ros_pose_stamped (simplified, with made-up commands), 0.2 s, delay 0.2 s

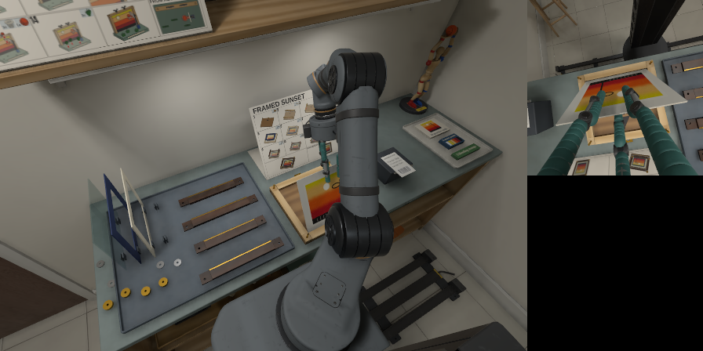R 398 -299 183, -42 -2 -91, -49 85 21, 39. Base. Head -26 50. Camera 8 135 826, 58 -28 -77, -43 -90 0
pose: {position: {x: 0.3976, y: -0.2986, z: 0.1829}, orientation: {x: 0.270, y: -0.939, z: -0.051, w: 0.208}}
gripper: {position: 0.0394}
base: {forward: 0.0000, left: 0.0000, turn_left: 0.000}
head: {pan: -0.447, tilt: 0.879}

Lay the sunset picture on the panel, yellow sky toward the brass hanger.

pose: {position: {x: 0.4501, y: -0.2958, z: 0.1520}, orientation: {x: 0.270, y: -0.939, z: -0.051, w: 0.208}}
base: {forward: 0.0000, left: 0.0001, turn_left: 0.000}
head: {pan: -0.445, tilt: 0.879}
